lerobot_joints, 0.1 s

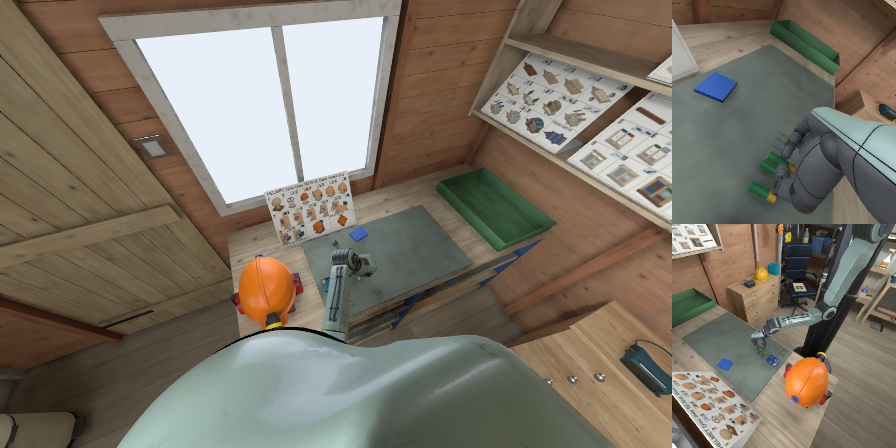R joints 44 5 89 -24 -76 65, 400 -390 69, 13 9 -99, -25 -96 -12, 1, tips 22 40 129, 25 68 131, 8 54 76, -13 51 68. Torso joints 787. Base. Head -36 52. Camera 91 -45 980, 50 -36 -78, -59 -81 0
{"j1.pos": 43.6, "j2.pos": 5.2, "j3.pos": 89.4, "j4.pos": -24.2, "j5.pos": -75.8, "j6.pos": 65.2, "grip.pos": 1, "thumb_x.pos": 22.3, "thumb_y.pos": 40.3, "thumb_z.pos": 129.0, "index_x.pos": 24.9, "index_y.pos": 67.9, "index_z.pos": 131.3, "middle_x.pos": 7.9, "middle_y.pos": 53.9, "middle_z.pos": 76.2, "ring_x.pos": -13.4, "ring_y.pos": 50.6, "ring_z.pos": 67.8, "t1.pos": 786.8, "forward.pos": 0.0, "left.pos": 0.0, "turn_left.pos": 0.0, "pan.pos": -35.9, "tilt.pos": 51.7}

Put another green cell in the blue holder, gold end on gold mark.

{"j1.pos": 35.1, "j2.pos": 1.6, "j3.pos": 95.5, "j4.pos": -28.9, "j5.pos": -80.7, "j6.pos": 72.0, "grip.pos": 0, "thumb_x.pos": 23.1, "thumb_y.pos": 45.8, "thumb_z.pos": 126.8, "index_x.pos": 25.7, "index_y.pos": 64.0, "index_z.pos": 129.1, "middle_x.pos": 7.9, "middle_y.pos": 54.3, "middle_z.pos": 76.2, "ring_x.pos": -13.4, "ring_y.pos": 50.7, "ring_z.pos": 67.4, "t1.pos": 786.8, "forward.pos": -0.2, "left.pos": 0.0, "turn_left.pos": 0.0, "pan.pos": -35.7, "tilt.pos": 51.7}
